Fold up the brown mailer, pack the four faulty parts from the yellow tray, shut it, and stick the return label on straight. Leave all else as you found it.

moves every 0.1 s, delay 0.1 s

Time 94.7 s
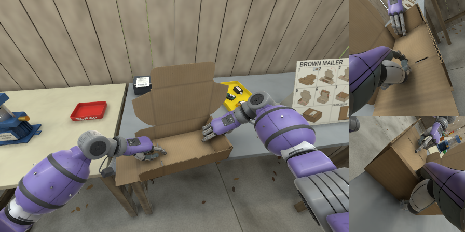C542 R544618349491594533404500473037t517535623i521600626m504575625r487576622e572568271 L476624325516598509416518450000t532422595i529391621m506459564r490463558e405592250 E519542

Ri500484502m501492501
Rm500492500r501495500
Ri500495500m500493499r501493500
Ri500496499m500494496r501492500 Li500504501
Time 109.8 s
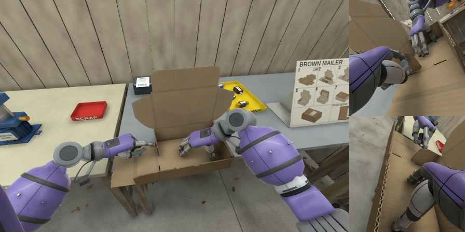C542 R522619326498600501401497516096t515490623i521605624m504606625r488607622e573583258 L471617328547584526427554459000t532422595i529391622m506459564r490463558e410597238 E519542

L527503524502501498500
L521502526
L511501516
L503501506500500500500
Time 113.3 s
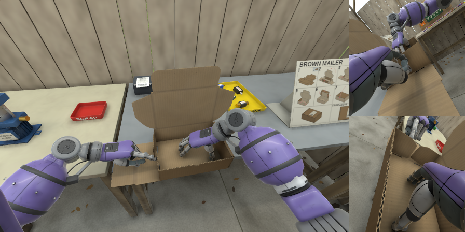C542 R522620326498600501401498516096t516490623i521605624m504606625r488607622e573583258 L473617317549587510415550482000t532422595i529391622m506459564r490463558e406594242 E519542

L533502485i500498500
L521502488
L508501495
hold
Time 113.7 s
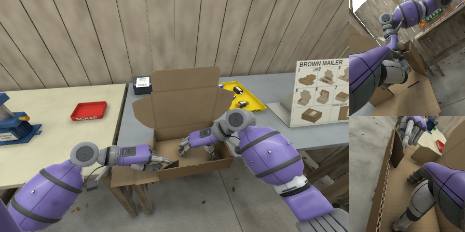C542 R522620326498600501401498516096t516490623i521605624m504607625r488607622e573583258 L485617312549587511415550481000t532422595i528390622m506459564r490463558e409596240 E519542

Li501501500
hold
Li501500499
Li502499499
hold
Rm500499502
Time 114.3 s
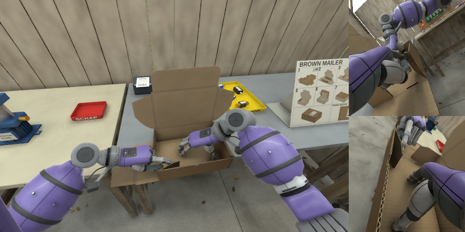C542 R522620326498600501401498516096t516490623i521605624m504606625r488607622e573583258 L484617312549587511415550481000t532422595i529390621m506459564r490463558e409596240 E519542

hold
hold
Rm499499501
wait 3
Rt499502500m499499500
hold
hold
Li500500499
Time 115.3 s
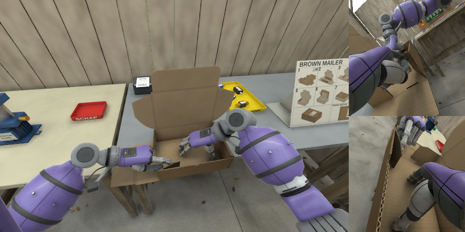C542 R522620326498600501401498516096t515491622i521605624m504607625r488607622e573583258 L484617312549587511415550481000t532422595i529390621m506459564r490463558e409596240 E519542

Li499500500
hold
Li500501501
Rm499498501 Li501500500
Li501500500
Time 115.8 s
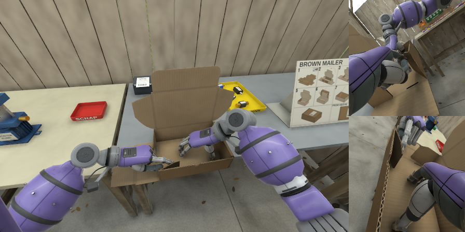C542 R522620326498600501401498516096t515491622i521605624m504607625r488607622e573583258 L484617312549587511415550481000t532422595i529390621m506459564r490463558e409596240 E519542

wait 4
Rm499498502
hold
hold
Rm499498501
hold
Rt500501501
Li501501501
hold
L493500504
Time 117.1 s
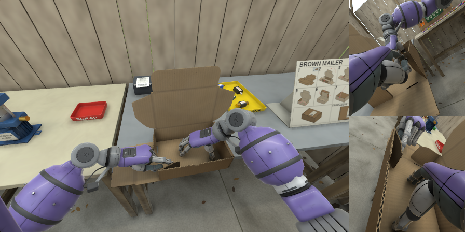C542 R522620326498600501401497516096t515491623i521605624m504606626r488607622e573583258 L484617312549587511415550481000t532422595i529390622m506459564r490463558e409596240 E519542

L474499512i501500500
L456499515i501499499
Rt500501500 L447499505i500499499
L450502490501498499500
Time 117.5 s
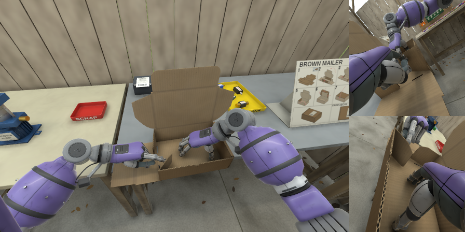C542 R522620326498600501401497516096t515491623i521605624m504606626r488607622e573583258 L472617316549587511415550481000t532422595i530390622m506459564r490463558e404592240 E519542

Rt500501500 L461508477502492497500i499500500
Rm499499500 L471512469502487494500
L478513464503484493500
L482514462504483493500
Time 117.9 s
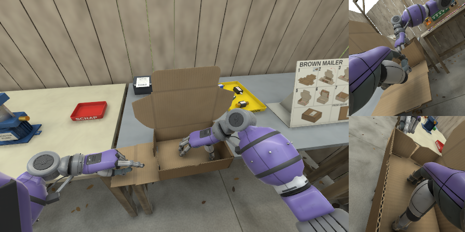C542 R522620326498600501401498516096t515491623i521605624m504606625r488607622e573583258 L457620306552583520422556472000t532422595i529390621m506459564r490463558e407590218 E519542

L481518459503482493500
L481525460503482492500e535490446
L485534468504483492500e525489463
Rt501501500m500499501 L490535478504485493500e516492477
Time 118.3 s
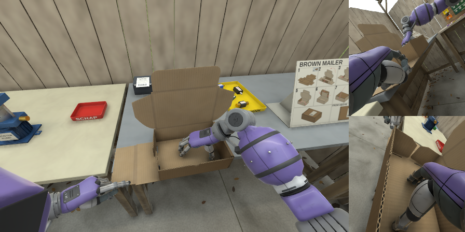C542 R522620326498600501401498516096t515491623i521605624m504606625r488607622e573583258 L449628291554575538438566457000t532422595i529390621m506459564r490463558e420587195 E519542

L495521490
Rm500499502
hold
hold
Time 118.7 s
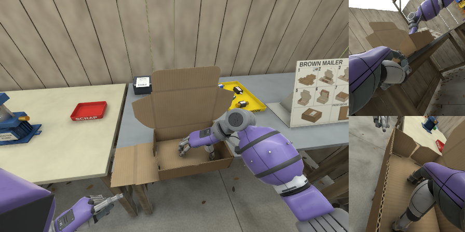C542 R522620326498600501401498516096t516491623i521605624m504607625r488607622e573583258 L447635287553572545445570453000t532422595i529390621m506459564r490463558e422586193 E519542

hold
L500500500
hold
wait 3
L499515507e495506510
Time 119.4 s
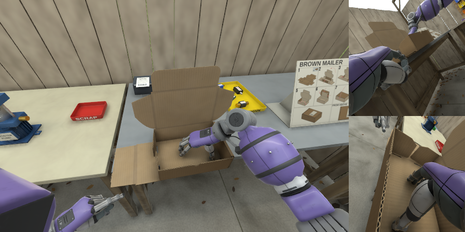C542 R522619326497600501401497516096t516491623i521605624m504606626r488607622e573583258 L447635287553572545445569453000t532422595i529390621m506459564r490463558e422586193 E519542

Rm499499501 L497529514e494513522
Rm499499500 L495525524
L494509529
L495485521
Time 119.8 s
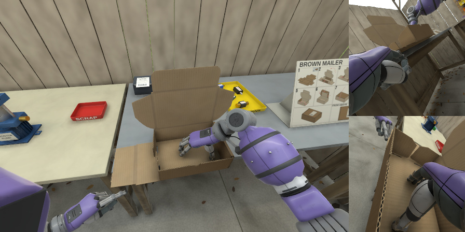C542 R522620326498600501401498516096t516491623i521605624m504606625r488607622e573583258 L445643295553572545445570454000t532422595i529390621m506459564r490463558e419591203 E519542

L496465511500501502500
L497456508502502504500
L499455514504503506500e478485499
L501457520505504508500e474486508
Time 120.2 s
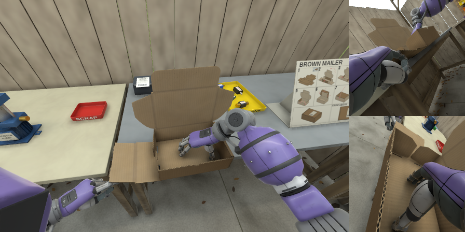C542 R522620326498600501401498516096t515491623i521605624m504606625r488607622e573583258 L444627300550573546440568457000t532422595i529391622m506459564r490463558e412586202 E519542

L502460524505505509500
L505461528506506511500
L509463529507506512500
L514465530507506512500i500498499
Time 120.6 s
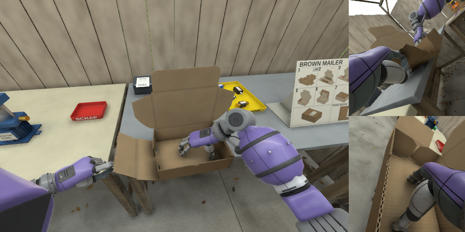C542 R522620326498600501401498516096t515491623i521605624m504606625r488607622e573583258 L446611311542577548427560468000t532422595i529391622m506459564r490463558e400581210 E519542

L517468530506506511500
L520469530506506511500e472483543
L524471529506506510500i500497499e474481547
L530477525505504508500e479481547
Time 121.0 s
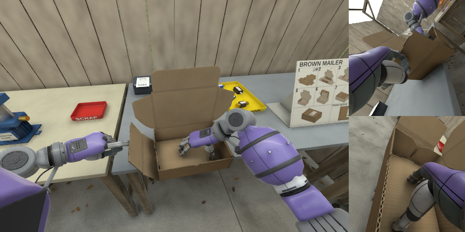C542 R522620326498600501401498516096t515491623i521605624m504606625r488607622e573583258 L454598323534579551416550479000t532422595i529391621m506459564r490463558e389574228 E519542

Rm499499502 L537483521504503506500
L542491517502502505500
L542496513501501505500
L528499507
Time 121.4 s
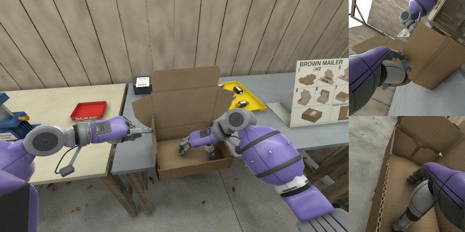C542 R522619326497600501401497516096t516491623i521605624m504606626r488607622e573583258 L469593330529580553411543484000t532422595i529390621m506459564r490463558e384567249 E519542

hold
hold
hold
Rm499499500
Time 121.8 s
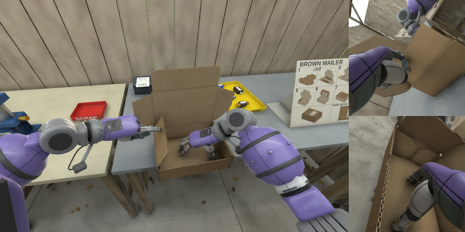C542 R522619326497600501401497516096t516491623i521605624m504606626r488607622e573583258 L472593331529580553411543484000t532422595i528391622m506459564r490463558e384567251 E519542

Li500499500
Lt500511512i499500501m500501508r500501503
L501501501t496536527i496502502m499495535r500502522
Lt490562530i495504502m499470555r498480554
Lt487569519i495504502m499436550r497445559
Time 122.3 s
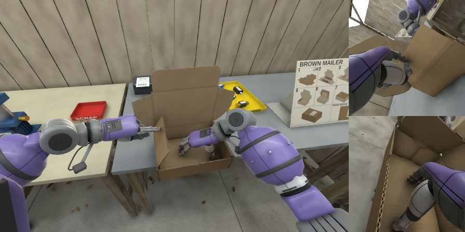C542 R522619326498600501401498516096t515491623i521605624m504606625r488607622e573583258 L472593331529580553411543484002t531443614i526392623m504460587r490466572e385567251 E519542

Lt487554504i497501501m499441527r498430538
Lt491533496i498500500m499464505
Lt495516496i498499500m500487499
Lm500495499r500493498
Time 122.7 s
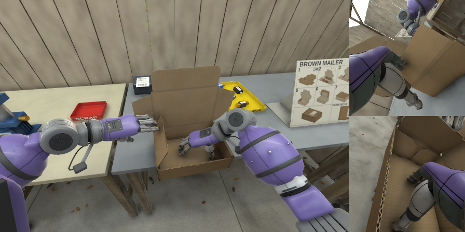C542 R522619326498600501401498516096t515491623i521605624m504606625r488607622e573583258 L472593331529580553411543484096t516508624i521396625m504397626r488398623e384567251 E519542

hold
Li500498499
L500501501i500498499
hold
Li500498499
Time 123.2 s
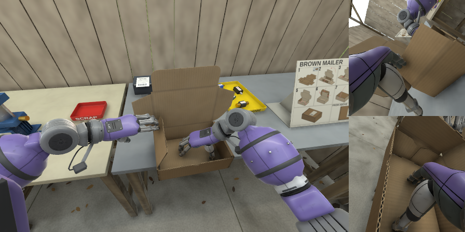C542 R522619326498600501401498516096t515491623i521605624m504606625r488607622e573583258 L472593331529580553411543484096t515512623i520395624m504394625r488394621e384567251 E519542

Rm500499501 L501501501
L509504500501499501500i501499500
L518507498503499501500i501500501
L522512499502499502500i501500500
L520516501501500503500i502498499
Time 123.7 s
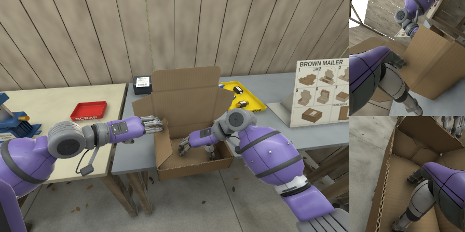C542 R522619326498600501401498516096t516491623i521605624m504606625r488607622e573583258 L478595330527579555411542484096t515512623i520396625m504394625r488393621e388574252 E519542

L517519503499500505500
L513522503499500507500
L508524502498500510500i502495498
L504523501498500512500
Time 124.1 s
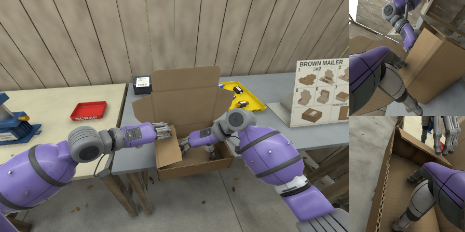C542 R522619326498600501401498516096t516491623i521605624m504606625r488607622e573583258 L483604331520582554407533483096t515512623i520398625m504394625r488393621e395581255 E519542

L501515501498500509500i502494497
L500507501
Li502494498
hold
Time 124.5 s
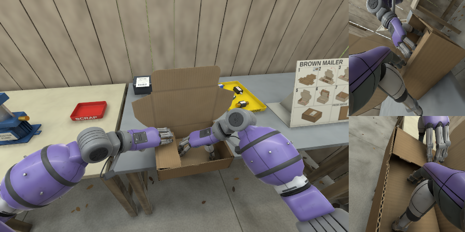C542 R522619326498600501401498516096t516491623i521605624m504606625r488607622e573583258 L483608331513584553405526483096t515512623i521394624m504394625r488393621e397583257 E519542

hold
hold
Rm499499502 L500504500500500505500i501501500
L500508500500500509500i500502501
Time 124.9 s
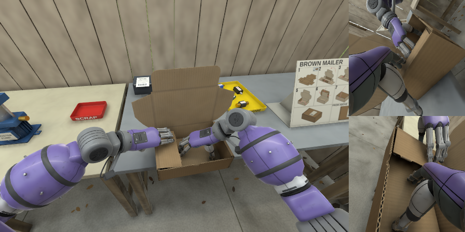C542 R522619326498600501401498516096t516491623i521605624m504606625r488607622e573583258 L483608331511584553404524483096t515512623i522390622m504394625r488393621e397583257 E519542

L500511500501500511500i500503501
Rm499499501 L500512500502500511500i500503501
L500509500502500507500i500505501
Rm499499500 Li501504501
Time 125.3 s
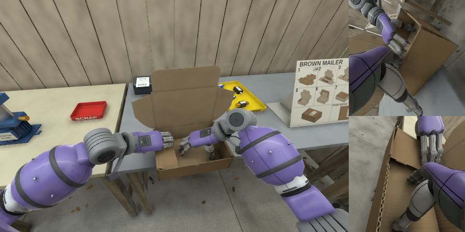C542 R522619326497600501401497516096t516491623i521605624m504606626r488607622e573583258 L483612331500583555402512483096t515512623i521392623m504394625r488393621e400585259 E519542

Li501505502
Li501508503
Li501509503
Lt500499500i500510503
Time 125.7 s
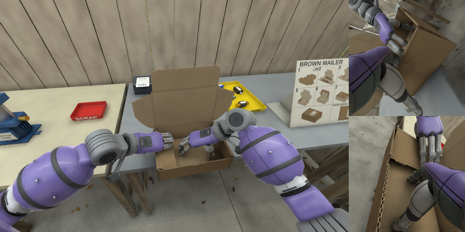C542 R522619326498600501401498516096t516491623i521605624m504607625r488607622e573583258 L483612331500583555402511483096t515512623i521395624m504394625r488393621e400585259 E519542

L499501501500499501500t502488502i500513504
Lt503479503
Lt504466503
Lt504467500
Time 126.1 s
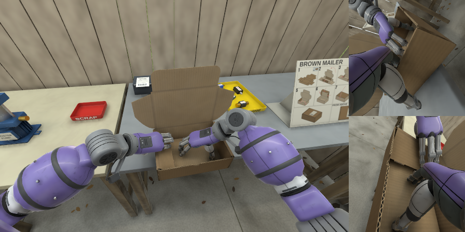C542 R522619326498600501401498516096t516491623i521605624m504607625r488607622e573583258 L482612331499583555402511483078t518491626i522403627m504394625r488393621e400586259 E519542

Lt503475498
Lt502487498
hold
hold
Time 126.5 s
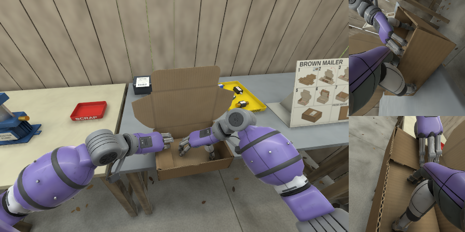C542 R522619326498600501401498516096t516491623i521605624m504607625r488607622e573583258 L482612331499583555402511483053t521467625i522404627m504394625r488393621e400586259 E519542

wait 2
Li500493498m500513501r499509501
Li500494498m499516501r499516503
Lm500516501r499516502
Li500498499m500515499r500515501
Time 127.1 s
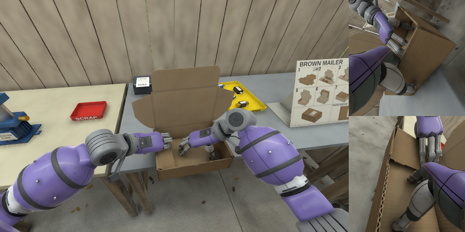C542 R522619326498600501401498516096t516491623i521605624m504606625r488607622e573583258 L482612331499583555402511483048t521467625i521400626m504407626r487408624e400586259 E519542

Li500496499m500515499r500512500
Rm499498501 Lm500515498r501509499
Li500495498m500515497r501506498
Lm501515497r500504498
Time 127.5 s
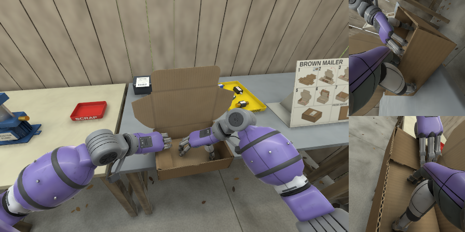C542 R522619326498600501401498516096t516491623i521605624m504607625r488607622e573583258 L482612331499583555402511483045t521466625i521397625m503417625r488421623e400586259 E519542

Lm501514496
Lm501513497
L499500500m501512498
Lm501510500
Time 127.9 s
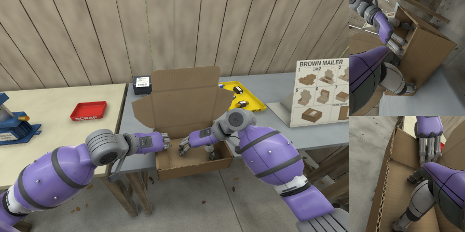C542 R522619326498600501401498516096t516491623i521605624m504607625r488607622e573583258 L482612331499583555402510483039t521466625i521399626m504425624r487423622e400586259 E519542

Lm501508501
Lm500505501
L499501501498500500500m499501500
L500506502493501502500m498498499
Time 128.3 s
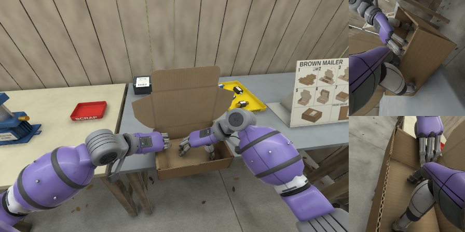C542 R522619326498600501401498516096t515491623i521605624m504606625r488607622e573583258 L482612331499584555402510483038t521466625i521399626m505427626r487423622e400585259 E519542

L501511503487501504500m498495498
L501513504484501504500m498493497
L501512504484500504500m500495497
L500508503489500503500m502500499
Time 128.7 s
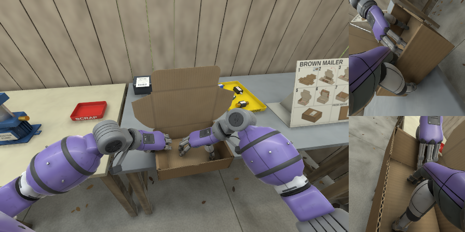C542 R522619326498600501401498516096t515491623i521605624m504606625r488607622e573583258 L483617331495593538402502483043t521466625i521399626m502418623r487422621e403584268 E519542

Lm504506502r501501500
Lm504507503r501503500
Lm503507502r502503500
Lm501507502r500501500
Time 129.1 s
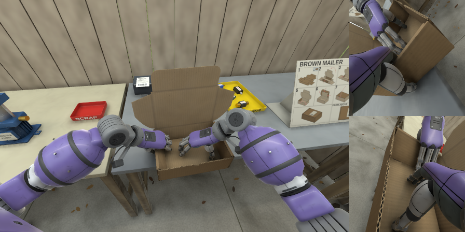C542 R522619326498600501401498516096t516491623i521605624m504606625r488607622e573583258 L483618331494594534402500483041t521466625i521399626m506422626r488424622e404584269 E519542

Li501493498m498509501r500508500
Rm500498501 Li501504501m497509500r499508500
Li501508502
Lt499500500i500510503r500508499
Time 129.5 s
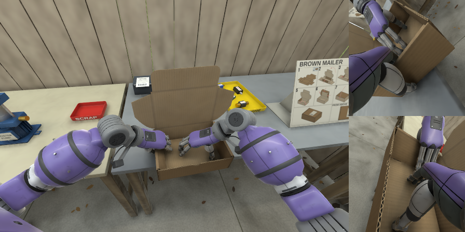C542 R522619326498600501401498516096t516491623i521605624m504607625r488607622e573583258 L483617331494594534401500483037t521467625i522404627m504425628r487429622e404584269 E519542

Lt498498499i500503501r500511498
Lt498496498r500512498
Lt497496498i500502500r501513497
Lt497494497i500500499r502512496
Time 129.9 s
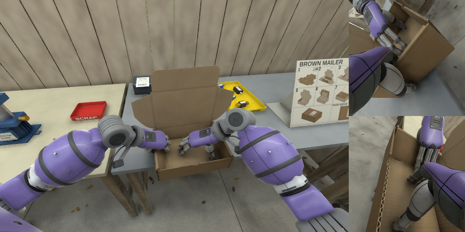C542 R522619326498600501401498516096t515491623i521605624m504607625r488607622e573583258 L483618331494594534401500483034t519468624i522409628m504428627r486432622e404584269 E519542

Lt497491496r502511496
Rm499497501
hold
Rm499496501 Lt495498501i500494499r500499500
Lt495495501r500498500
